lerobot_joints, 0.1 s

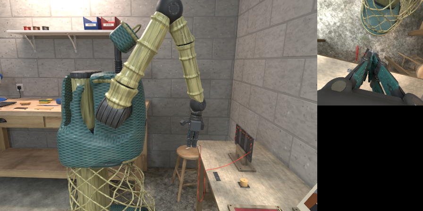R joints 154 -2 22 136 -8 -24 28, 464 -59 875, -10 4 -99, 0 100 4, 3. Torso joints 544. Base. Camera 333 -1118 1326, -5 98 -22, 100 5 0
{"j1.pos": 153.9, "j2.pos": -2.1, "j3.pos": 21.6, "j4.pos": 136.0, "j5.pos": -8.3, "j6.pos": -23.7, "j7.pos": 28.3, "grip.pos": 3, "t1.pos": 544.5, "forward.pos": 0.0, "left.pos": 0.0, "turn_left.pos": 0.0}

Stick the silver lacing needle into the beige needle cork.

{"j1.pos": 155.0, "j2.pos": -2.8, "j3.pos": 17.7, "j4.pos": 134.6, "j5.pos": -12.6, "j6.pos": -17.4, "j7.pos": 24.7, "grip.pos": 0, "t1.pos": 544.5, "forward.pos": 0.3, "left.pos": 0.0, "turn_left.pos": 0.0}
